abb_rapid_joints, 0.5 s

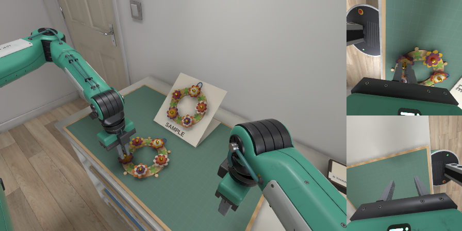R joints 90 59 -90 118 -90 90 -33, 503 -275 143, 0 0 -100, -100 -4 0, 55. L joints 90 36 -104 127 81 -73 6, 419 88 56, 0 -10 -100, 100 7 -1, 12. Torso joints 609. Base. Camera 266 -315 574, 53 54 -65, 72 -70 1
T_ROB_R: MoveAbsJ [90.3,59.0,-89.7,118.4,-89.7,90.3,-32.8], vmax, fine, tool0;
T_ROB_R: g_MoveTo 55.4;
T_ROB_L: MoveAbsJ [89.6,36.2,-104.5,126.7,80.5,-72.9,5.7], vmax, fine, tool0;
T_ROB_L: g_MoveTo 11.9;
Set_torso [609.2];
Set_base [0.0,0.0,0.0];

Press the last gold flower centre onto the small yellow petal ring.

T_ROB_L: MoveAbsJ [88.5,37.3,-104.9,126.9,78.3,-71.3,5.3], vmax, fine, tool0;
T_ROB_L: g_MoveTo 0.0;
